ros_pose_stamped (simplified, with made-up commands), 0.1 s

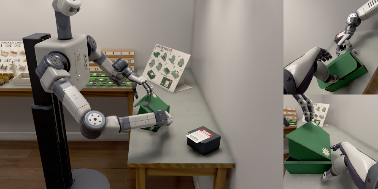R 548 -8 840, -37 44 -82, 53 82 21, 96, tips 15 -12 123, 24 105 124, 7 107 125, -10 40 67, -22 39 59. L 446 85 959, 28 -8 -96, -92 27 -30, 66, tips 15 -4 125, 21 -85 125, 4 -86 125, -13 -88 122, -27 -87 109. Base. Camera 711 -1307 1594, -18 90 -40, 98 19 0
right_pose: {position: {x: 0.5479, y: -0.0077, z: 0.8405}, orientation: {x: -0.240, y: -0.924, z: -0.174, w: 0.243}}
right_gripper: {position: 0.0960}
right_thumb: {thumb_x: 0.0149, thumb_y: -0.0121, thumb_z: 0.1230}
right_index: {index_x: 0.0237, index_y: 0.1053, index_z: 0.1245}
right_middle: {middle_x: 0.0065, middle_y: 0.1065, middle_z: 0.1254}
right_ring: {ring_x: -0.0100, ring_y: 0.0402, ring_z: 0.0665}
right_little: {little_x: -0.0216, little_y: 0.0391, little_z: 0.0594}
left_pose: {position: {x: 0.4458, y: 0.0849, z: 0.9595}, orientation: {x: -0.591, y: 0.792, z: -0.120, w: 0.089}}
left_gripper: {position: 0.0660}
left_thumb: {thumb_x: 0.0151, thumb_y: -0.0042, thumb_z: 0.1247}
left_index: {index_x: 0.0211, index_y: -0.0848, index_z: 0.1251}
left_middle: {middle_x: 0.0044, middle_y: -0.0855, middle_z: 0.1253}
left_ring: {ring_x: -0.0126, ring_y: -0.0883, ring_z: 0.1216}
left_little: {little_x: -0.0275, little_y: -0.0874, little_z: 0.1090}
base: {forward: 0.0000, left: 0.0000, turn_left: 0.000}

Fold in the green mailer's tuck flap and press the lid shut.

right_pose: {position: {x: 0.5477, y: -0.0074, z: 0.8405}, orientation: {x: -0.240, y: -0.924, z: -0.174, w: 0.243}}
right_thumb: {thumb_x: 0.0149, thumb_y: -0.0122, thumb_z: 0.1234}
right_index: {index_x: 0.0239, index_y: 0.1054, index_z: 0.1248}
right_middle: {middle_x: 0.0066, middle_y: 0.1063, middle_z: 0.1255}
right_ring: {ring_x: -0.0099, ring_y: 0.0403, ring_z: 0.0662}
right_little: {little_x: -0.0211, little_y: 0.0393, little_z: 0.0598}
left_pose: {position: {x: 0.4473, y: 0.0853, z: 0.9574}, orientation: {x: -0.593, y: 0.794, z: -0.110, w: 0.079}}
left_gripper: {position: 0.0588}
left_thumb: {thumb_x: 0.0151, thumb_y: -0.0122, thumb_z: 0.1247}
left_index: {index_x: 0.0211, index_y: -0.0788, index_z: 0.1251}
left_middle: {middle_x: 0.0044, middle_y: -0.0825, middle_z: 0.1253}
left_ring: {ring_x: -0.0126, ring_y: -0.0851, ring_z: 0.1216}
left_little: {little_x: -0.0275, little_y: -0.0870, little_z: 0.1089}
base: {forward: 0.0001, left: 0.0000, turn_left: 0.000}
